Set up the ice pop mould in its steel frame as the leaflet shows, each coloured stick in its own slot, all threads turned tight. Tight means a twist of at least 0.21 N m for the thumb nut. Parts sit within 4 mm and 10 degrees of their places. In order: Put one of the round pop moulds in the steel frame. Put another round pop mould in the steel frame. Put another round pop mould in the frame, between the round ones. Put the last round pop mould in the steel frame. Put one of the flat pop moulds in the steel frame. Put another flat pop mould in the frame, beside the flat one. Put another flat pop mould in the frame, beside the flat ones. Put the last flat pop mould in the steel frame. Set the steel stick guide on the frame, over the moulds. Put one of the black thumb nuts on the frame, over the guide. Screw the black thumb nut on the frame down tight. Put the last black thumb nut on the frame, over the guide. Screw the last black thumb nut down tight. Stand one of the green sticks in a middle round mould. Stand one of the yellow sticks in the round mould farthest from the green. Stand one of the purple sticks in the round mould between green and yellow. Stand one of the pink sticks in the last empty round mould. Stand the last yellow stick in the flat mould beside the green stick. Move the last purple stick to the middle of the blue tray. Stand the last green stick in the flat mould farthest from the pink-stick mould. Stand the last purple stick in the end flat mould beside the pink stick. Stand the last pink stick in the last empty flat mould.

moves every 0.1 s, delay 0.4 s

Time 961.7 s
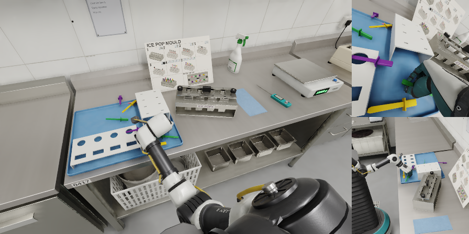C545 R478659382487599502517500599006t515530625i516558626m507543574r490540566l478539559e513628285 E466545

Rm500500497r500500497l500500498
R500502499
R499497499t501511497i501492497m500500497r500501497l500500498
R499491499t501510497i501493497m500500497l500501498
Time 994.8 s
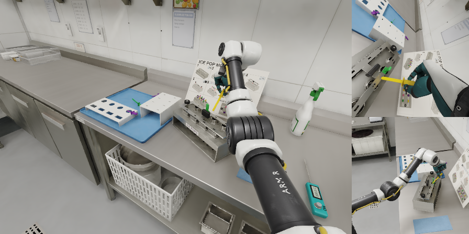C533 R554579427521597514446500584004t517533625i515561626m507544567r490542559l478540554e543564331 E472531

R492503492
R486506487499500501500
R483501485496500506500
R483490486492500512500
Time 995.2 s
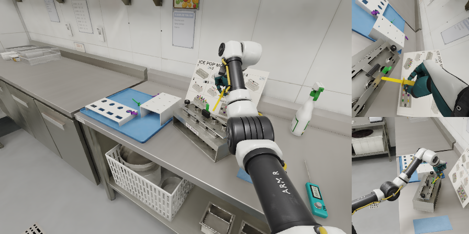C533 R554580427521597514446500584004t517533625i515561626m507544568r490542561l479540555e543564331 E472531

R482486486490500515500
R482488486490500516500
R482492486490500515500
R483494487491500514500
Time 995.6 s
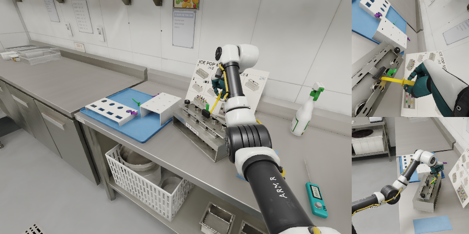C533 R548581423516598510446500584004t517533625i515561626m507544568r490542561l479540555e544569330 E472531

R488496490492500512500
R497495494494500509500
R510494494498500504500
R520494490502500499500
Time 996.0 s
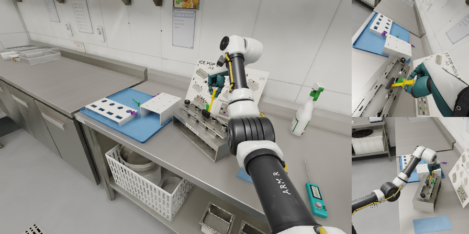C533 R540577418494600496446500584004t517533625i515561626m507544568r490542561l479540555e545564331 E472531

R524497482504500495500
R522500475504500493500
R519502472504500493500
R517502472504500493500
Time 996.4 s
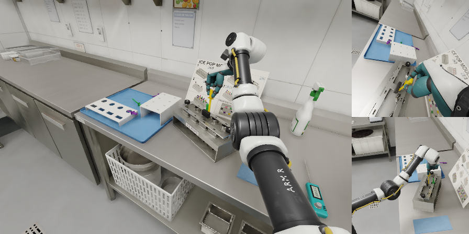C533 R541576415484598490446500584004t517533625i515561626m507544568r490542561l479540555e548563330 E472531

R516502474504500493500
R512501479503500495500i501494498
R506499488t499506498m500500499
Rt500505498r500500499l500500499
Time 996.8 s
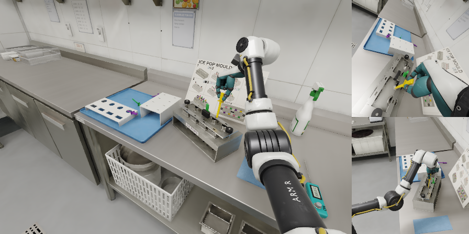C533 R550577406494600496446500584004t517533625i515561626m507544568r490542561l479540555e561577325 E472531

Rt500505499i501496499
hold
Rm500500501
Rr500500501l500500501
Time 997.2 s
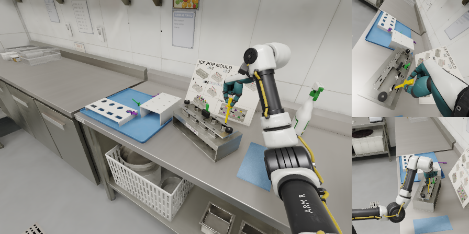C533 R554577400500600500446500584004t516533625i516560625m507544568r490542561l479540555e569581321 E472531

hold
hold
hold
R502502502
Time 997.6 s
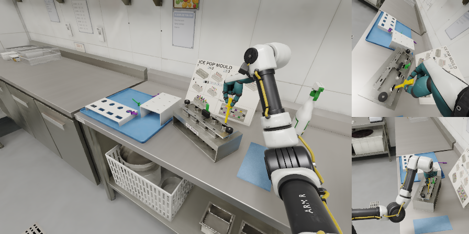C533 R554577400500600500446500584004t516533625i516560626m507544568r490542560l479540554e569581321 E472531

R505505504
R504506503
R501505500
R500505498
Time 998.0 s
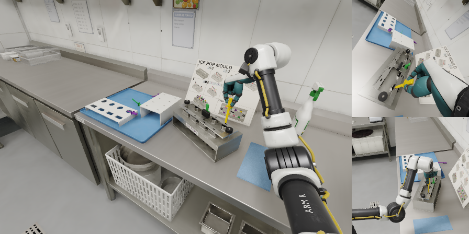C533 R555578400500600500446500584004t516533625i516560626m507544568r490542561l478540555e569581321 E472531

R499504498
hold
hold
hold
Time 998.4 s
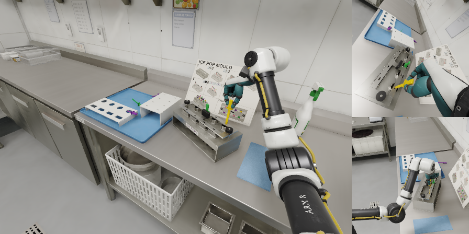C533 R556581401500600499446500584004t516533625i516560626m507544568r490542561l478540555e570582320 E472531

hold
R500498498
hold
hold
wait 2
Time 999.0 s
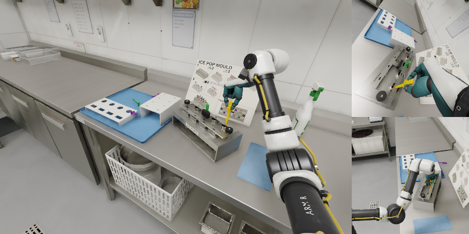C533 R556582401500600500446500584004t516533625i516560626m507544568r490542561l478540555e570582320 E472531

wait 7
R499506497501500499500
R498515496
R498521496502500499500
R498522496
R498522496502500499500
R498519496
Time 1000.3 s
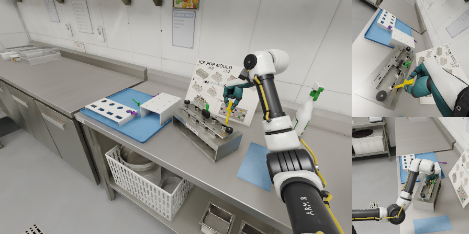C533 R556584401501600500446500584004t516533625i516560626m507544568r490542561l478540555e572584318 E472531

R499515496501500500500
R499511497501500500500t501504499i500497499
R499505498t500501500i500499500
Rt500499500i500501500
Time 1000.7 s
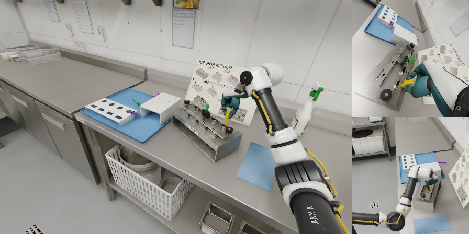C533 R555594400502600503446499584004t516533625i516560626m507544568r490542561l478540555e578589312 E472531

Rt500497500i500503500
R500498498t500495500i500505500
Rt499494500i499505500m500500502r500500502l500500502
Rt499497500i499503500m500499503r500498503l500499503
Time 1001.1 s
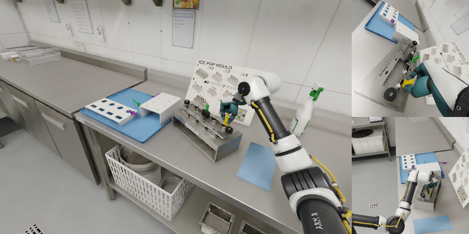C533 R555599400502600504446498584005t517533625i516561626m507544568r490542561l478540555e580590310 E472531

Rm500499504r500498503
Rr500499503l501499503
Rm499500502
Rm499501502
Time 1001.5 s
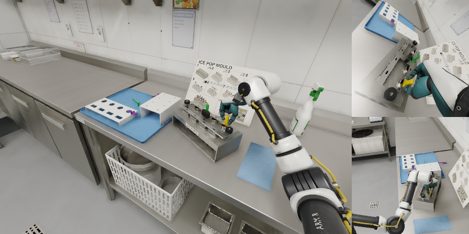C533 R555599400502600504446498584013t516527625i515566626m507544569r490541562l478540556e580590310 E472531

Rr500500501
hold
R499497498
R497489498500501500500
R494480499499503501500
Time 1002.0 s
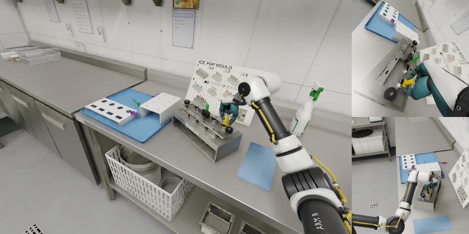C533 R555599400502600504446498584013t516527625i515567626m506544574r490540566l479539560e580590310 E472531

R484476500496508505500
R473478501492514509500
R466486501490518511500
R463493502489520512500
R463497502488521512500
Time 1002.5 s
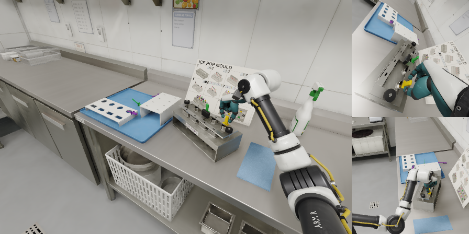C533 R553594400500600502449498586014t516527625i515567626m506544574r490540566l479539560e575589314 E472531

R463498501488521512500
R463499500489521512500
R463499501489521512500
R463499501489521513500
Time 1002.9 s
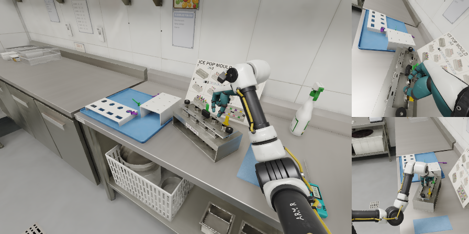C533 R539589401482598490473505596014t516527625i515567626m506544574r490540566l479539560e559590321 E472531

R464499500489520512500
R468499500490518511500
R475499499492514508500
R486499499496508505500
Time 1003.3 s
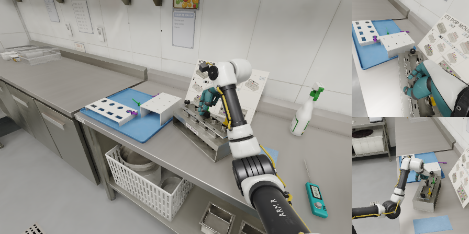C533 R522589401461590482501520598014t516527625i515567626m506544574r490540566l479539560e546591323 E472531

hold
hold
hold
hold
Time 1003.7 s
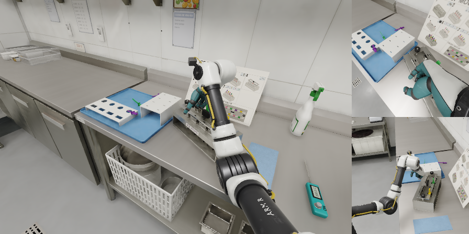C533 R510589402444581482520534592014t516527625i515567626m506544574r490540566l479539560e539592324 E472531

B505504495
B514511485
B524519475
B532525467
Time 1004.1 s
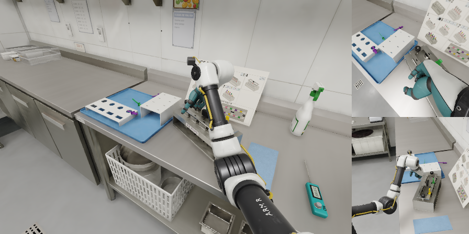C533 R510589402443581483520534592014t516527625i515567626m506544574r490540566l479539560e539592324 E472531

B538529460
B542532456
B544533454
B543533455
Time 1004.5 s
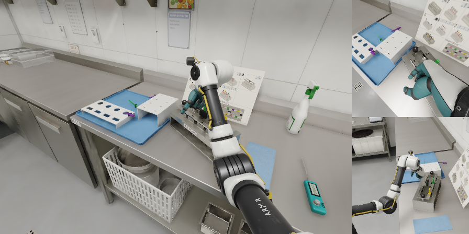C533 R508589402443580483520534592014t516527625i515567626m506544574r490540566l479539560e536592325 E472531

B539530459
B533525466
B525519474
B515512483
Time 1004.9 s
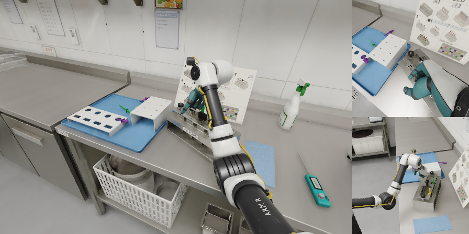C533 R510589402444581483520534592014t516527625i515567626m506544574r490540566l479539560e538592324 E472531

hold
hold
R500498497
hold
